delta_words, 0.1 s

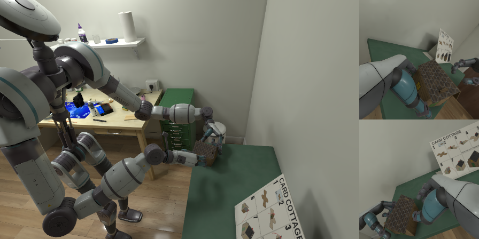R 37 728 685, 47 61 64, 81 0 -59, 40, tips 22 28 153, 30 88 155, 6 88 154. L 119 810 820, -46 51 -73, -85 0 53, 84, tips 22 13 152, 22 -127 154, 8 -55 85. Camera 1651, -5 58 82, 100 8 0

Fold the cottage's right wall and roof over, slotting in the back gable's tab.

R left 12 down 2 near 19 tipaway 0 open 1t500500500i500500500m500500500 L right 9 up 12 away 16 open 1t499501500i500498499m500500507
